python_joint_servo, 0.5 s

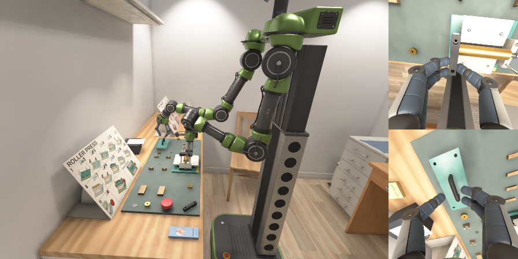R joints 4 17 84 -7 -61 -169, 643 -274 949, 0 0 -100, -97 24 0, 30, tips 0 -24 145, 12 23 146, -12 23 147. L joints -17 -2 115 35 -98 116, 425 61 986, 1 5 -100, 0 -100 -5, 9, tips 0 13 144, 12 -13 146, -12 -13 146. Torso joints 750. Base. Camera 378 1008 1510, 2 -93 -37, -100 -4 3
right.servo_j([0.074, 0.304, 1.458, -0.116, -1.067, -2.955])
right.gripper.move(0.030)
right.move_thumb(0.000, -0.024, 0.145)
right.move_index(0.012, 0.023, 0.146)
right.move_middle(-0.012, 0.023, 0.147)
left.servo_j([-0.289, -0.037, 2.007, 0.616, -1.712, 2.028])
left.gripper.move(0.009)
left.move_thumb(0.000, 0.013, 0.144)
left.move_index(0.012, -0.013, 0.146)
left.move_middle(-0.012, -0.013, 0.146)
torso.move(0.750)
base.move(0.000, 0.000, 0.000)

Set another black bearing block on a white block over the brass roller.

right.move_thumb(0.000, -0.023, 0.145)
left.servo_j([-0.291, -0.048, 1.975, 0.610, -1.676, 2.003])
left.gripper.move(0.000)
left.move_thumb(0.000, 0.002, 0.140)
left.move_index(0.012, -0.003, 0.142)
left.move_middle(-0.012, -0.004, 0.142)
